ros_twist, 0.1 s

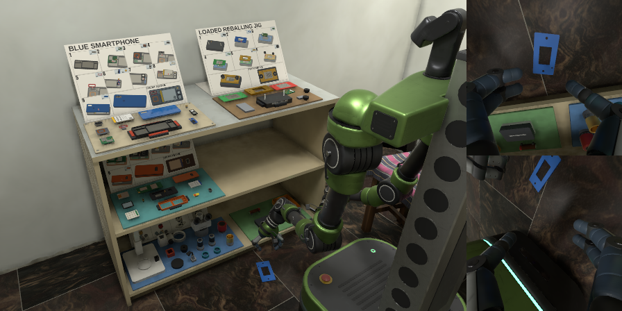R 408 -31 185, -10 61 -79, 45 -68 -58, 81, tips 0 -49 146, 12 49 147, -12 49 147. L 472 163 157, 0 -1 -100, 34 94 -1, 57, tips 0 38 135, 12 -36 136, -12 -36 136. Base. Camera -451 922 1365, 73 -45 -52, -53 -85 0

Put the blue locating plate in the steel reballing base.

right_twist: {linear: {x: -0.001, y: -0.001, z: -0.090}, angular: {x: 0.00, y: 0.00, z: 0.00}}
right_gripper: {position: 0.081}
right_thumb: {thumb_x: 0.000, thumb_y: 0.000, thumb_z: 0.000}
right_index: {index_x: 0.000, index_y: 0.000, index_z: 0.000}
right_middle: {middle_x: 0.000, middle_y: 0.000, middle_z: 0.000}
left_twist: {linear: {x: -0.002, y: -0.001, z: -0.091}, angular: {x: 0.00, y: 0.00, z: 0.00}}
left_gripper: {position: 0.057}
left_thumb: {thumb_x: 0.000, thumb_y: 0.000, thumb_z: 0.000}
left_index: {index_x: 0.000, index_y: 0.000, index_z: 0.000}
left_middle: {middle_x: 0.000, middle_y: 0.000, middle_z: 0.000}
cmd_vel: {linear: {x: 0.000, y: 0.000}, angular: {z: 0.00}}
